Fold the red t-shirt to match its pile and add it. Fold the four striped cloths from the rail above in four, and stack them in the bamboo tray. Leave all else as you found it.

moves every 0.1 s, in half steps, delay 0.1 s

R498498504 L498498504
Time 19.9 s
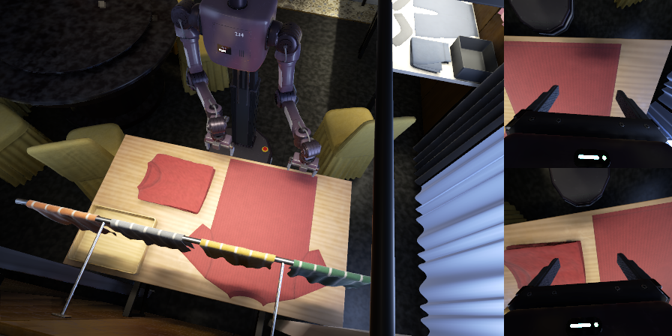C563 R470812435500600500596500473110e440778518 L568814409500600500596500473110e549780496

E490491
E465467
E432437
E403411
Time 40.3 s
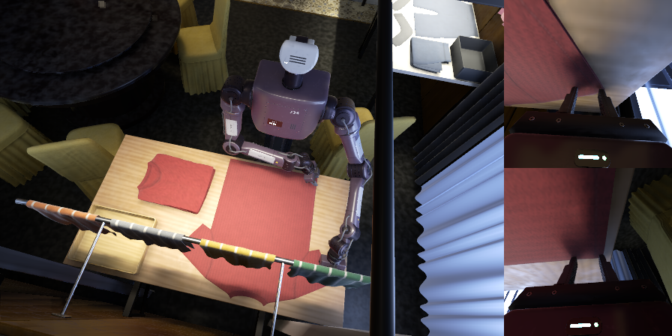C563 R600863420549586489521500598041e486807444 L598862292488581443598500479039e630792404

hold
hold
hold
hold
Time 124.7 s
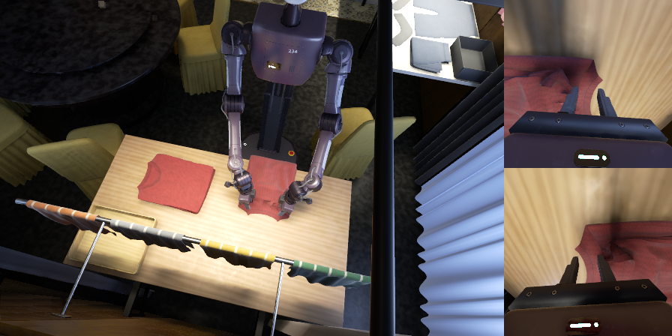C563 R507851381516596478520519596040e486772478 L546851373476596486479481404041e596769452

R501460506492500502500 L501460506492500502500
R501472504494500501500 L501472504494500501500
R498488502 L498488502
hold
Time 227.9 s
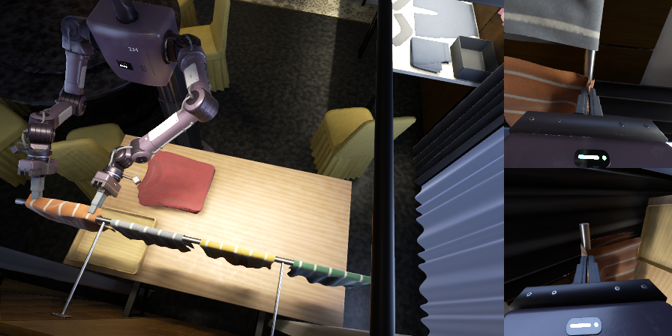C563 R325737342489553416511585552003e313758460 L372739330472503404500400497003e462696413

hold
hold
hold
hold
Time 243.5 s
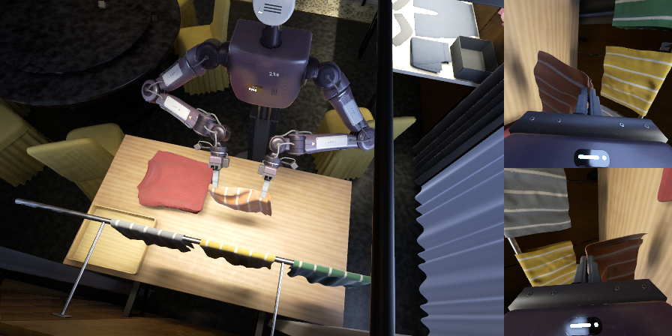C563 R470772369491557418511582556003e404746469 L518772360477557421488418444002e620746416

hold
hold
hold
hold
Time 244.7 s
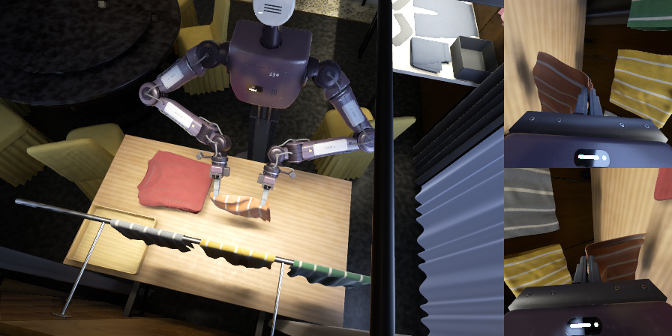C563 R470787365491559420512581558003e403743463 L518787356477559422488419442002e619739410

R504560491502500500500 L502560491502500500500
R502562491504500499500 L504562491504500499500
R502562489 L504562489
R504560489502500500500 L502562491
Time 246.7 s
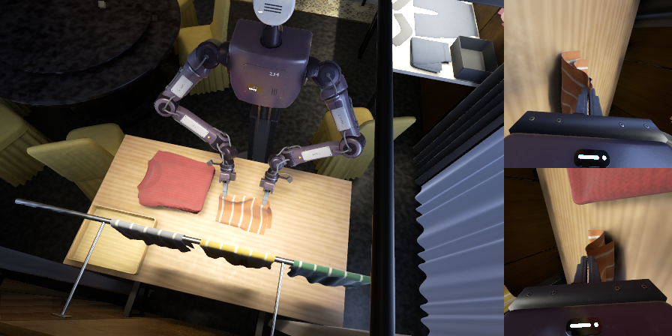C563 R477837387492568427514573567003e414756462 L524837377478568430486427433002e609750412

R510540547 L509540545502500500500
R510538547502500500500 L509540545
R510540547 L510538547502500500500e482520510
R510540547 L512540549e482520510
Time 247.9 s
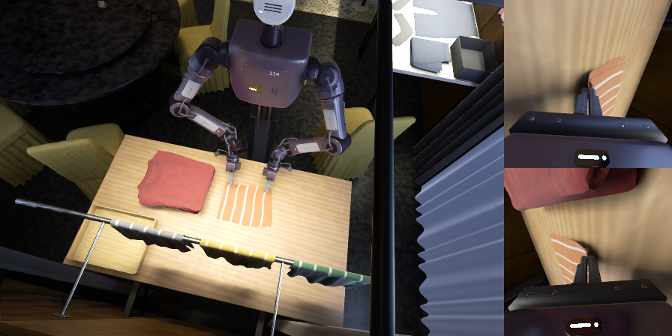C563 R482861413492570429515571569003e426767470 L529861403478570432486429431002e599764422

L504504509e504504511
R501500504
R500500502
hold
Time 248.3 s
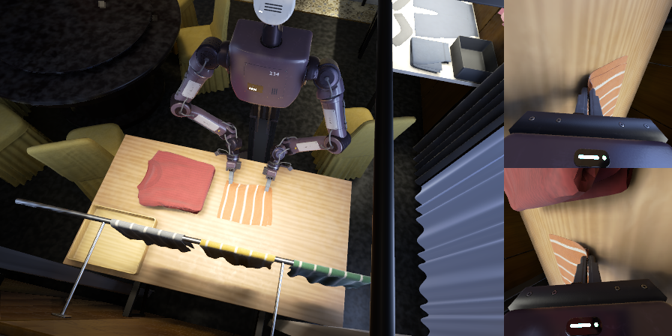C563 R482861414492570429515571569003e426768470 L530861404478570432486429431002e600765424

hold
hold
hold
R498498502
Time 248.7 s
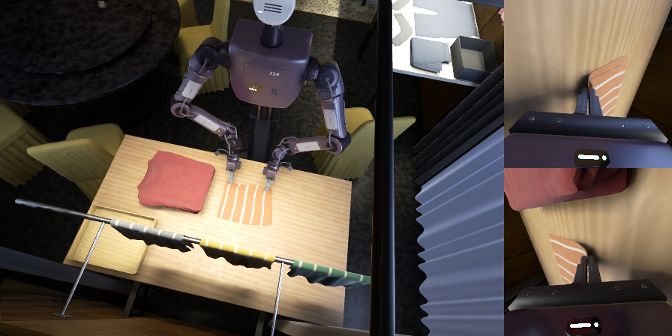C563 R482861414492571429515571569003e426768470 L530861404478570432486429431002e600765424

hold
hold
hold
R500496500500500500506 L500496502500500500510
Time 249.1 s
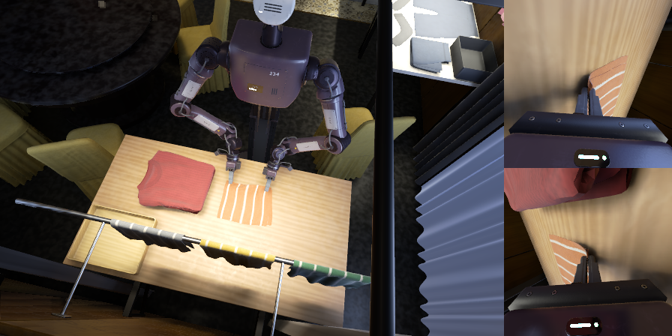C563 R482861414492571429515571569003e426768470 L530861404478570432486429431002e600765424

R500494502500500500515 L500494502500500500516
R501492504 L501492504
R501492506500500500519e496498493 L501492506500500500520
R501494506 L501494506
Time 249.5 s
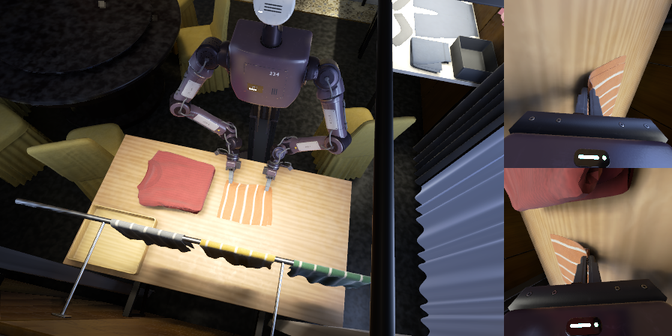C563 R482860414492571430515571569008e425767470 L530860404478570432486429431004e600765424

R502494508500500500509 L502494508500500500512
R504494520498500500500 L504494520e503506516
R507494533496500501504 L507494533498500500505e504514530
R510492541 L508490541496500501500e504514528
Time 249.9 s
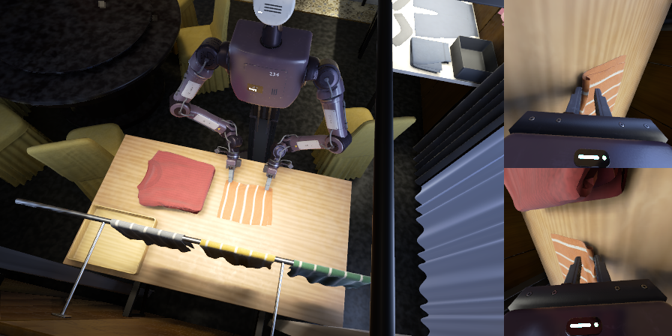C563 R483859417492570429515571569029e425767470 L531859407478570432486429431029e601766425

R511484543498500500506 L509484543498500500505e508512527
R509470545502500500500 L509472545504500499500e522504530
R509456543508500498508 L509456543508500498508e535496530
R506440529512500498500 L508440529512500498500e540486516
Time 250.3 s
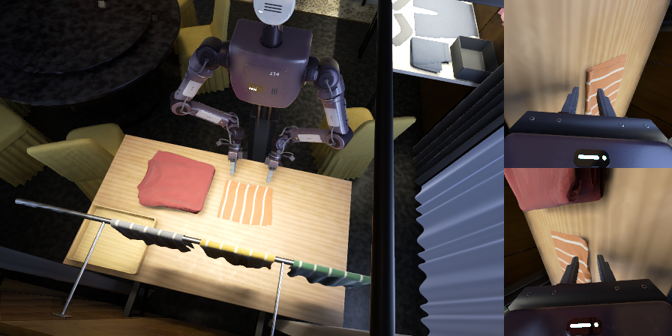C563 R485854427493571430515570569041e426768473 L533854417479571433485430430040e604768432

R503434516514500497500 L503432516514500497500e543482510
R501456506510500498500 L501456506e526488509
L500486502502500500500
R500498500
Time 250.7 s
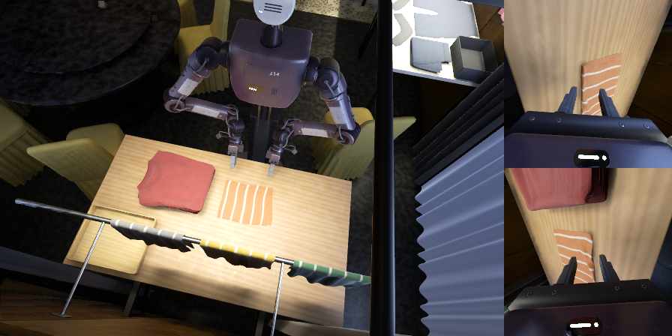C563 R485843430494577436516564575043e419764473 L533843420480576439484436425042e612765435

hold
hold
hold
hold
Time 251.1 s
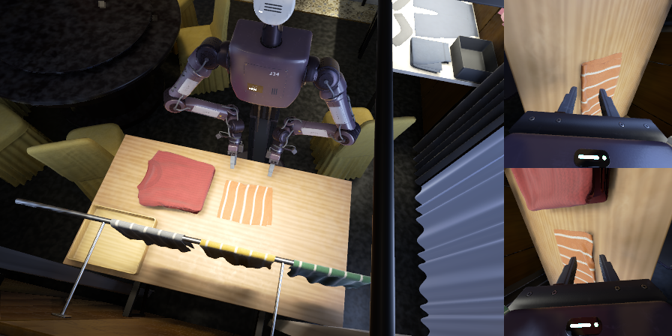C563 R485843430494576436516564575043e419764473 L533843420480576439484436425042e612765435

L500502502
hold
hold
hold
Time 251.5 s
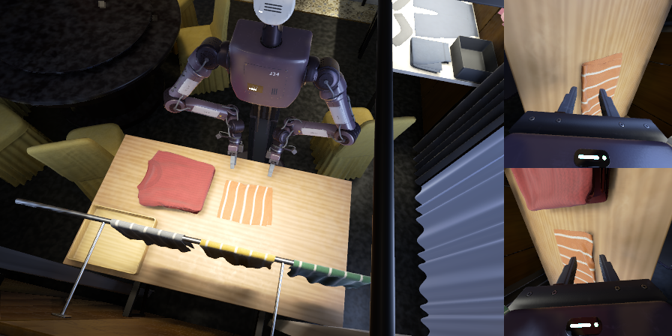C563 R485843430494576436516564575043e420764473 L533844420480576439484436425042e612765435

R503502483506492507500 L496500501506490509500
R503504467509482514500 L492502500514482518500
R504502458511478516500 L491504496516478519500
R504502458511478516500 L489504496516478519500
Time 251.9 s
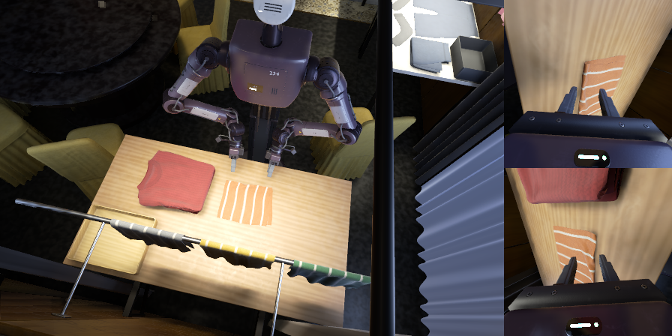C563 R486844425494579439504562579043e419763471 L532844420479579442497440420042e614764435

R502502461511478516500 L489502498516478519500
R503504463511476516500 L490502500516478519503
R505504462511476514500 L490504500516478519500
R505502462511476512500 L489504498516478517500
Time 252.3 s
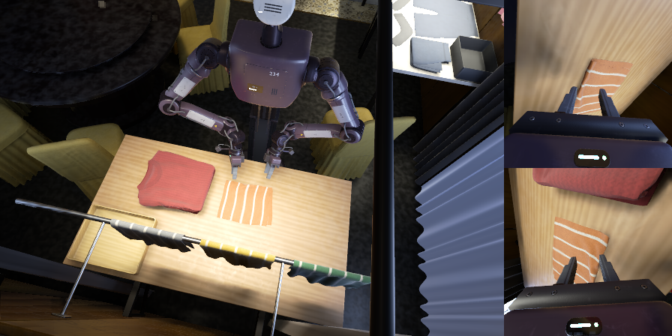C563 R487845415494583445483554583043e416759467 L530845419477582448520452415042e617762436

R505502462511476512500 L489504496516478517500
R505504462511476514503 L489504498517478515500
R507506464513476512500 L489504496517478513500
R507506464513476512500 L487504497515476513500
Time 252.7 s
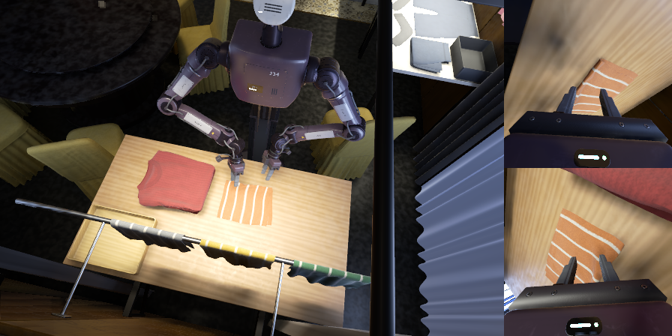C563 R488846406495587451462544582043e416759466 L527846417475586455540466415045e619761439

R509506465511476512500 L485506497515476511500
R509506465510474510500 L485506497516478511500e496506509
R509506465510474510500 L487506495516476509500
R509506465510476510500 L485506495516476507500
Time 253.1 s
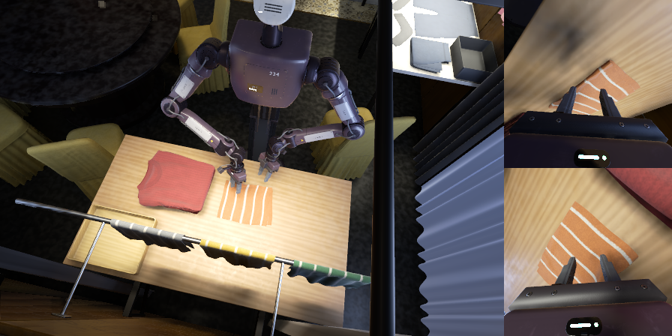C563 R489848398496591458444533576046e420762465 L524848416475589461558481421045e619763441

R509506465510476510500 L483506495516476507500
R509506465510474510500 L485508495513476505500
R511506465512474508500 L482508493513476505500
R512508467512474508500 L480508494515474503500
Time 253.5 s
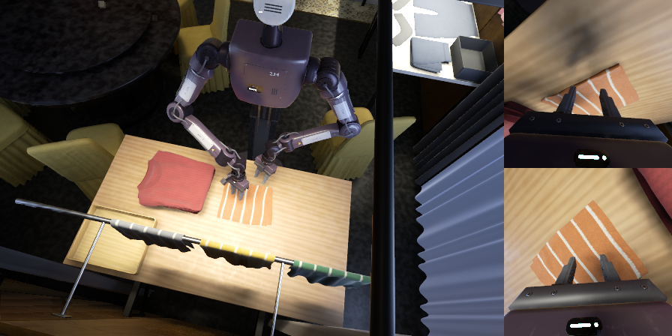C563 R491849389496593465427522565046e427765460 L520850414478592467572492432045e616766446

R512508467510474508500 L480508494515474501500
R512508467510474508500 L480508492513474502503
R514508469509474506500 L480510492510474500500
R514508467509474506500 L480510494512474498500
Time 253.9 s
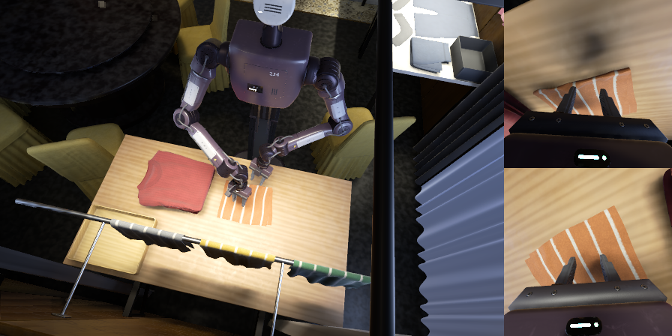C563 R494852381497596472414512550046e435766452 L516852412483595472585500448045e608771452

R514508467509474506500 L480508492512474498500
R514508469511474506503 L478508492510474498500
R514510469511474506500 L478510490509472496500
R516510468509474504500 L479510488509472496500
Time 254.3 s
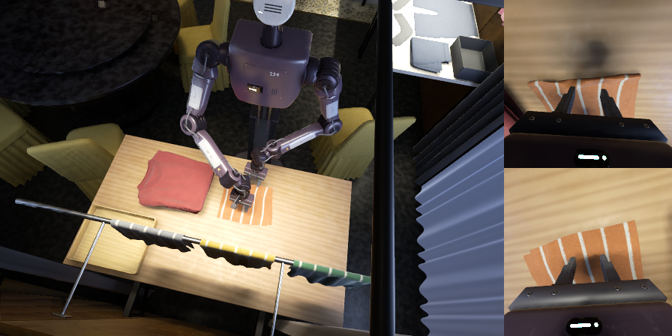C563 R497854374498598480405504532046e444764442 L511854410490597478594502466048e598776456

R516508470509474504500 L478510490507472496500
R515510473509476502500 L480512492507474494500
R509518484506484501500 L487520497503484495500
R501526496 L496526499
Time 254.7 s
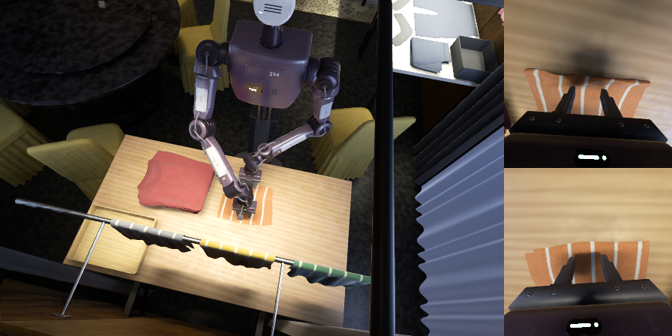C563 R501857367498599486401500514049e455759433 L506857407497599483599500486048e587779456

R498524502 L500524502
R499520504 L501520504
R500516502 L500516502
R500510502 L500510502
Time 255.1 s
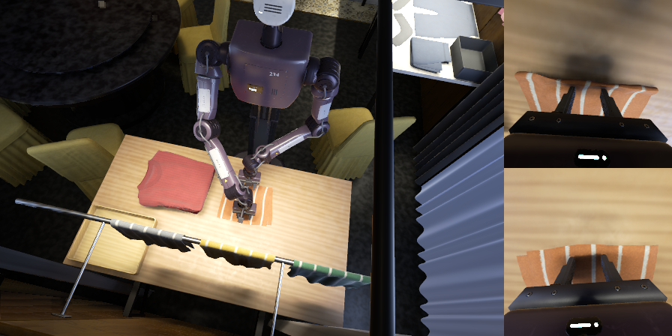C563 R501863367498599487401500513049e459759431 L506863407498598482599500487048e584779455

L500506502
R498500502498500500497
R498502502498500500496
R498500502500500500509
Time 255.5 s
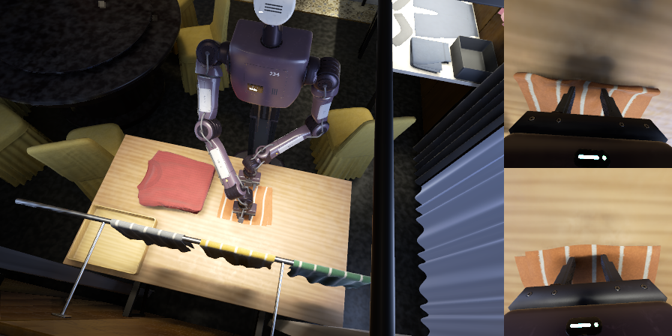C563 R501864367498599486401500513049e460759431 L506863407498598482599500487048e584779455

hold
hold
hold
hold
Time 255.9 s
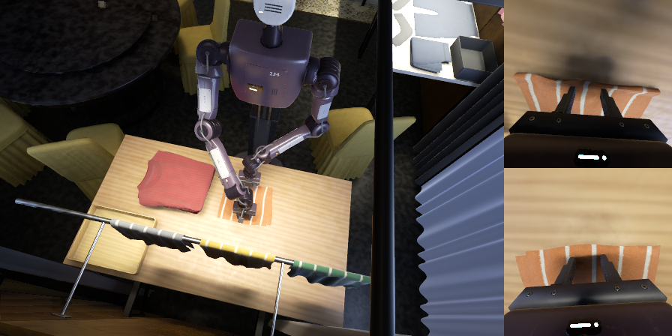C563 R501864367498599486401500513047e460759431 L506863407498598482599500487048e584779455

L500504502500500500500
hold
hold
R498500502500502500494 L502504502500500500494
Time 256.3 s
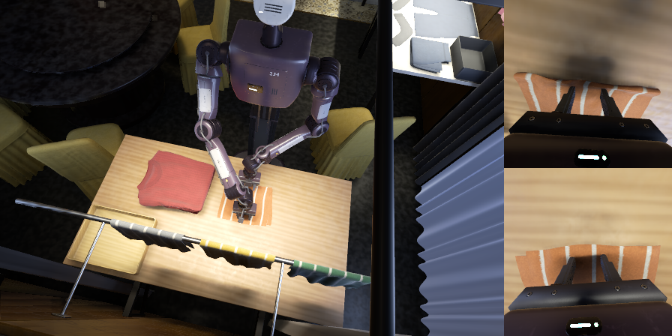C563 R501864367498599486401500513047e460759431 L506863407498598483599500487048e584779455

R498502502
R498502502500500500500
hold
hold
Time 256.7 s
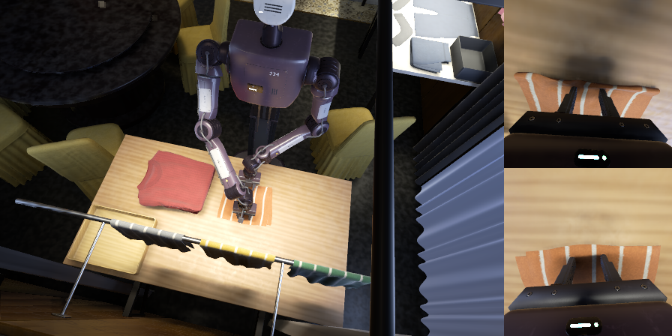C563 R501864367498599486401500513047e461759431 L506863407497598483599500487042e584779455

hold
hold
hold
R498502502500500500495 L500506502500500500495
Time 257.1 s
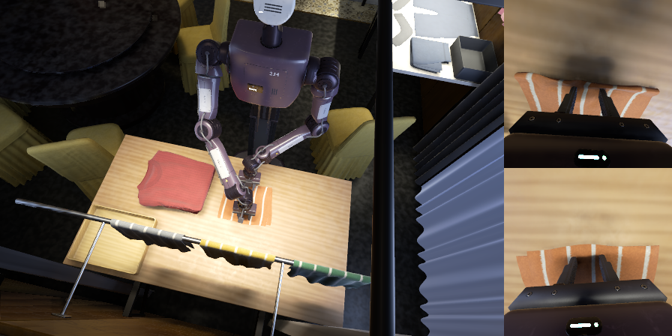C563 R501864367498599486401500513042e461759431 L506863407497598483599500487042e584779455

hold
hold
hold
hold
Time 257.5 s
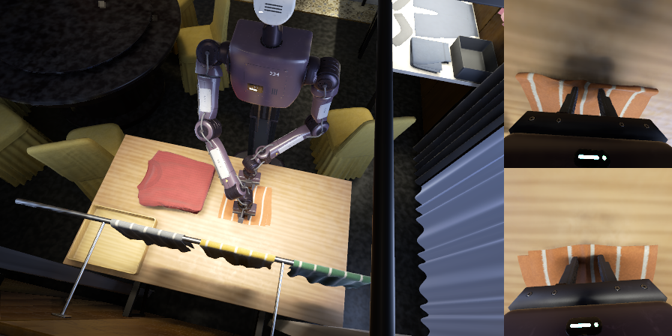C563 R501864367498599486401500513037e461759431 L506863407497598483599500487037e583779455

hold
R500502502500500500495 L502506502500500500494
hold
hold
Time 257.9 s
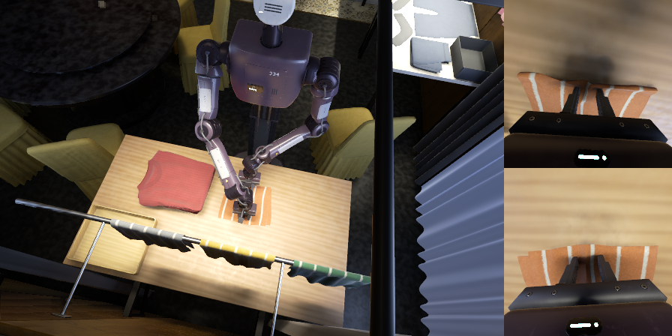C563 R501864367498599486401500513037e461759431 L506863407497598483599500487031e583779455

hold
R498502502
hold
R498502502500500500494 L503506504500502500496
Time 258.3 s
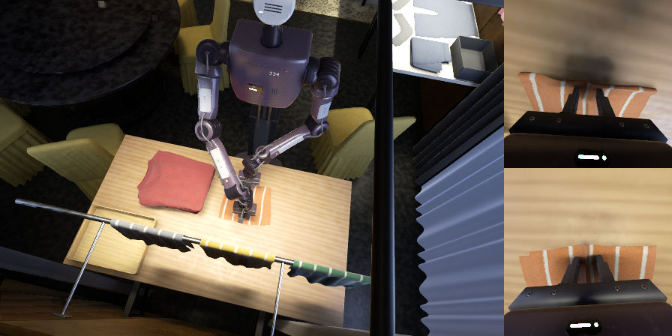C563 R501864366498599486401500513032e461759431 L506863407497598483599500487031e583779455

hold
L503506504500500498496
hold
hold
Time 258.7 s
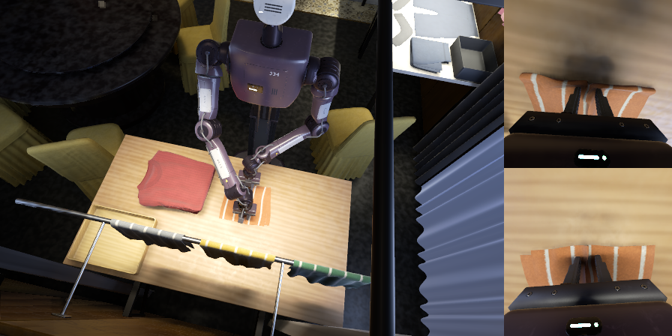C563 R501864366498599486401500513026e461759431 L506863407498598482599500487028e583779455

hold
R498502502500500500495 L503506504500500500494
hold
hold
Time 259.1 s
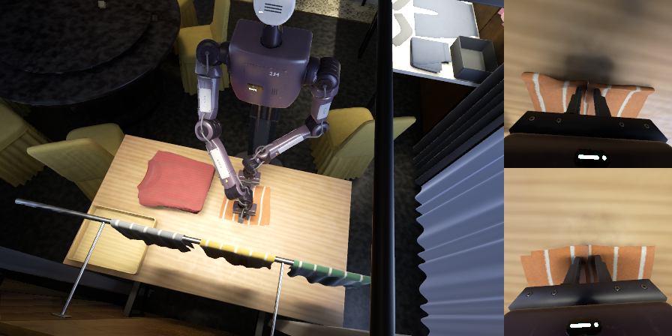C563 R501864366499599486401500513026e461759431 L506863407498598482599500487022e583779455

hold
hold
hold
R498502502500500500495 L502506502500500500495
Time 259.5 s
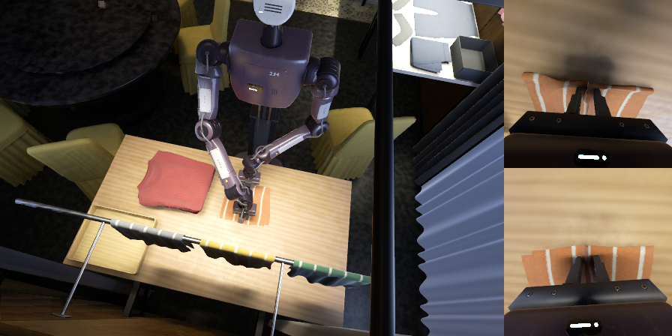C563 R501864366499599486401500513022e461759431 L506863407498598482599500487022e583779455

hold
hold
hold
L503506504
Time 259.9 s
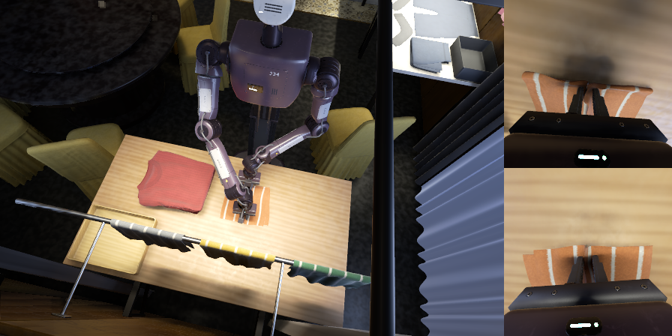C563 R501864366499599486401501513017e461759431 L506863407497598482599500487017e583779455

hold
R499502504498502502494 L503506504500500500494
hold
R498502502500500500500
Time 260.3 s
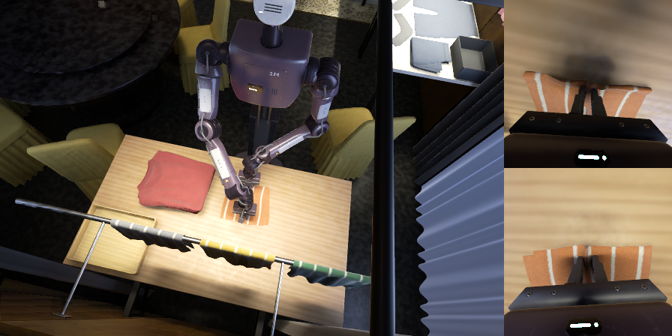C563 R501864366498599486401500514017e461759431 L506863407497598482599500487012e583779455

hold
R496502503
hold
R496502503500500500494 L503506504502502498494
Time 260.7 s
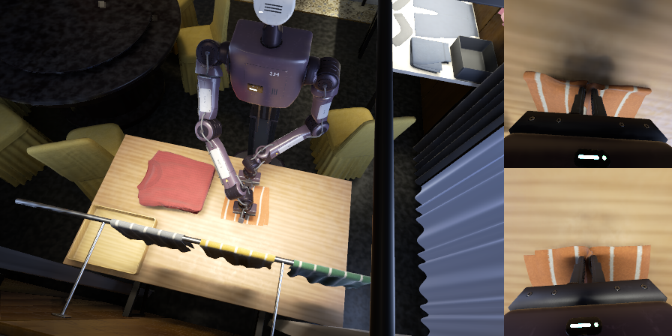C563 R501864366498599486401500513011e461759431 L506863407497598482599501487012e584779455

R496502503500500500494 L503506504502502498494
L503506504500500500494
hold
L503506504
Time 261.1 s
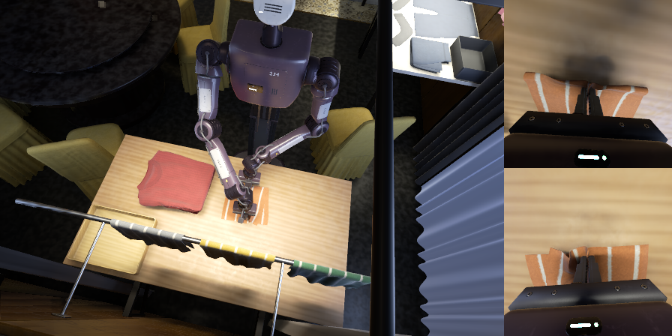C563 R501863366499599486401500513003e461759431 L506863407497598482599500487004e583779455

hold
hold
hold
hold
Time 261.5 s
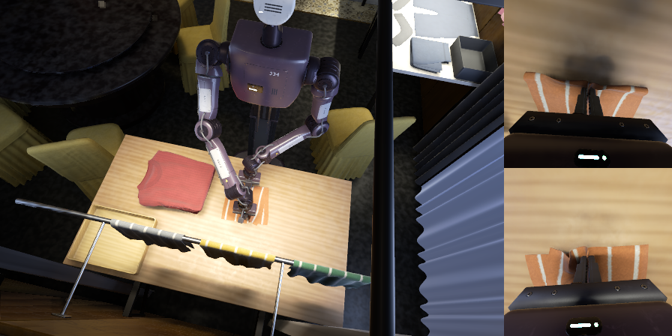C563 R501863366499599486401500513003e461759431 L506863407497598482599500487004e584779455

hold
hold
hold
hold
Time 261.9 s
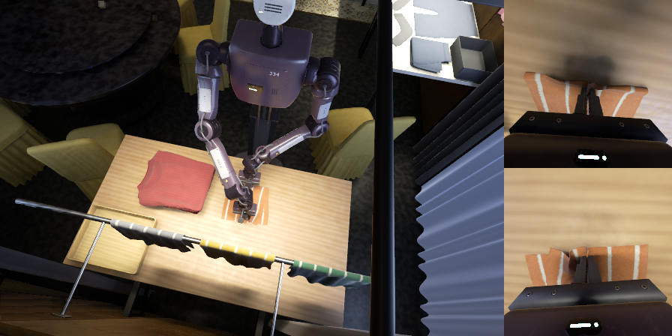C563 R501863366499599486401500513003e461759431 L506863407497598482599500487004e584779455

hold
hold
hold
hold
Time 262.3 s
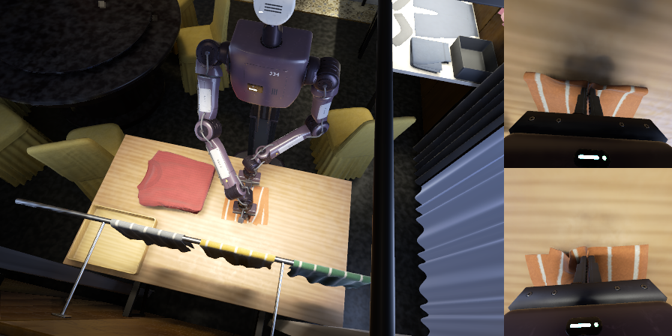C563 R501863366499599486401500513003e461759431 L506863407497598482599500487004e584779455

hold
hold
hold
hold
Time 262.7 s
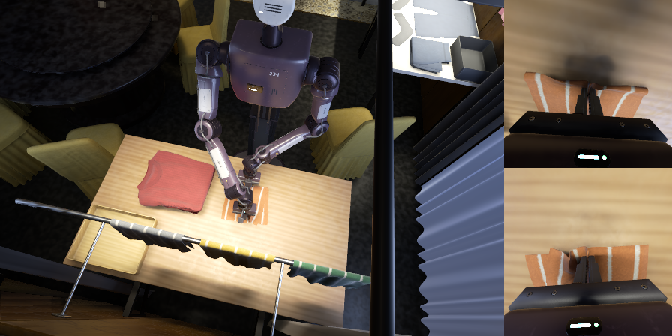C563 R501863366499599486401500513003e461759431 L506863407497598482599500487004e584779455

hold
hold
hold
hold
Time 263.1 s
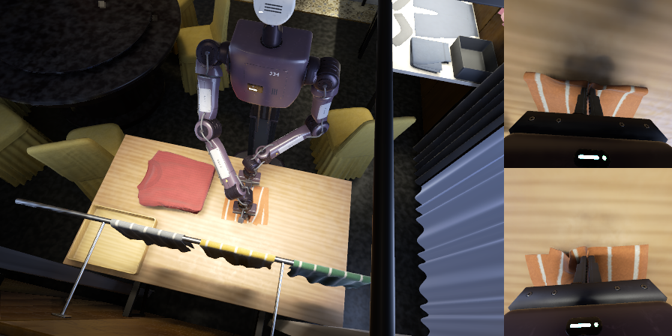C563 R501863366499599486401500513003e461759431 L506863407497598482599500487004e584779455

hold
hold
hold
hold
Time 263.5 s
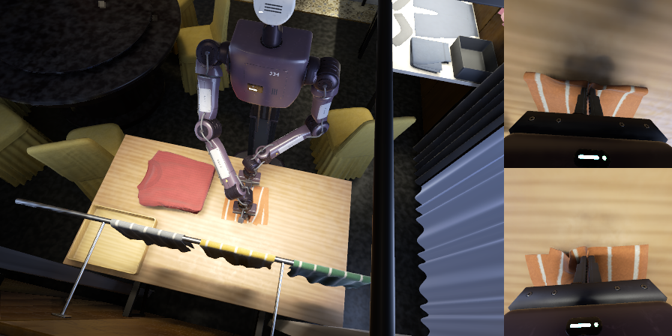C563 R501863366499599486401500513003e461759431 L506863407497598482599500487004e584779455

hold
hold
hold
hold
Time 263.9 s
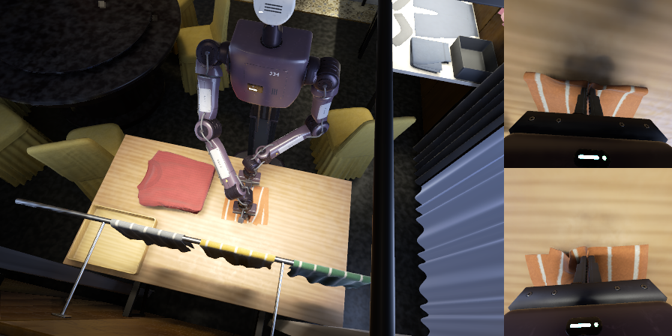C563 R501863366499599486401500513003e461759431 L506863407497598482599500487004e584779455

hold
hold
hold
hold
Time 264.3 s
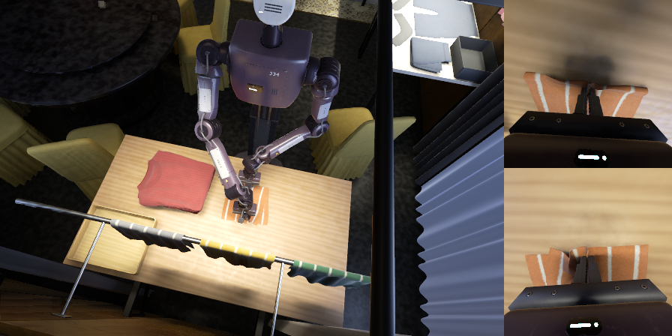C563 R501863366499599486401500513003e461759431 L506863407497598482599500487004e584779455

hold
hold
hold
hold
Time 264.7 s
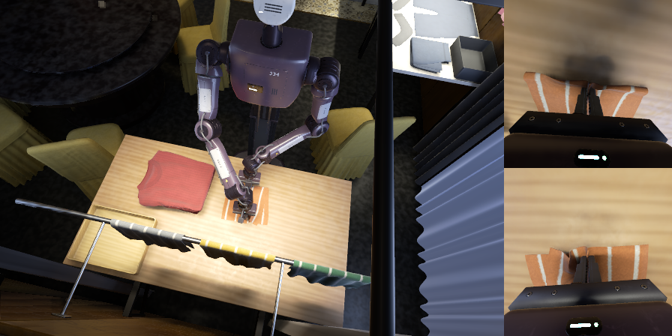C563 R501863366499599486401500513003e461759431 L506863407497598482599500487004e584779455

hold
hold
hold
hold
